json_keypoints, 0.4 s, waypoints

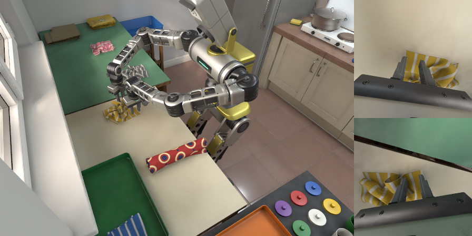R 451 -329 29, 0 0 -100, -88 -48 0, 29. L 412 -195 30, 2 -15 -99, 99 14 0, 30. Base. Camera 645 728 919, -33 -61 -72, -88 47 0
{"right": {"points": [451.3, -329.2, 149.2, 472.6, -317.5, 29.2, 429.8, -340.9, 29.2]}, "left": {"points": [409.4, -177.5, 148.6, 436.6, -191.9, 29.9, 386.7, -199.0, 30.0]}, "base": [0.0, 0.0, 0.000]}

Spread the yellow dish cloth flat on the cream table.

{"right": {"points": [451.9, -328.5, 135.1, 473.1, -316.7, 15.1, 430.3, -340.1, 15.1]}, "left": {"points": [410.2, -176.6, 134.0, 437.4, -191.1, 15.3, 387.4, -198.2, 15.5]}, "base": [0.2, 0.1, 0.000]}
